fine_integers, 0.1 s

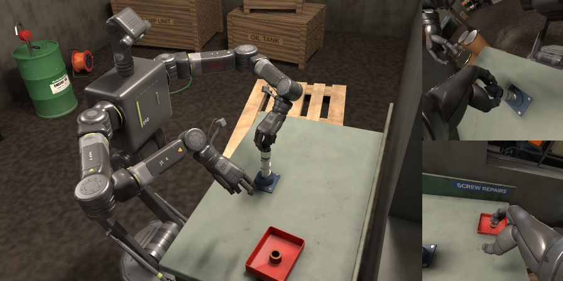R 502 -154 242, 14 38 -91, 94 -35 0, 60, tips 15 9 125, 23 84 125, 7 84 125, -10 40 66, -21 40 59. L 480 127 190, 1 0 -100, 41 91 0, 29, tips 15 -25 124, 25 -69 125, 5 -69 125, -10 -43 56, -22 -42 51. Base. Camera 870 -956 1072, -40 70 -59, 89 44 -8
50201,-15411,24178,-23459,-16328,-4983,5991,1526,921,12465,2334,8429,12536,656,8395,12508,-976,4023,6587,-2119,3954,5909,47997,12672,19047,6554,30655,57,2907,1547,-2452,12386,2474,-6863,12484,546,-6855,12520,-1006,-4330,5550,-2190,-4157,5085,0,0,0

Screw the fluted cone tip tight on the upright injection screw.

50200,-15387,24168,-23448,-16327,-4983,5996,1527,952,12465,2331,8448,12536,652,8408,12508,-982,4017,6550,-2177,3962,5829,48003,12615,19035,13443,28415,-20,1440,1584,-4482,11837,2209,-5834,12197,598,-5857,12187,-1019,-4360,5524,-2140,-4098,5171,0,2,0
